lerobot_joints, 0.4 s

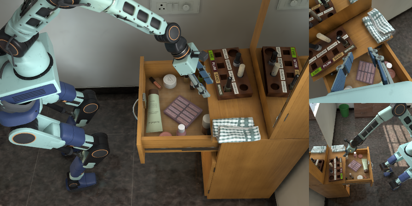R joints 39 41 24 99 114 -22 66, 628 -268 850, 43 -29 -85, -55 -84 1, 53. Torso joints 291. Base. Camera 282 -912 1817, 12 55 -83, 95 -30 -6
{"j1.pos": 39.1, "j2.pos": 41.3, "j3.pos": 24.1, "j4.pos": 98.9, "j5.pos": 114.2, "j6.pos": -22.5, "j7.pos": 66.2, "grip.pos": 39, "t1.pos": 291.3, "forward.pos": 0.0, "left.pos": 0.0, "turn_left.pos": 0.0}

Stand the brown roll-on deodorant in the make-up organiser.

{"j1.pos": 25.5, "j2.pos": 46.6, "j3.pos": 3.6, "j4.pos": 102.4, "j5.pos": 93.3, "j6.pos": -12.0, "j7.pos": 100.0, "grip.pos": 39, "t1.pos": 291.3, "forward.pos": 0.2, "left.pos": 0.0, "turn_left.pos": 0.0}
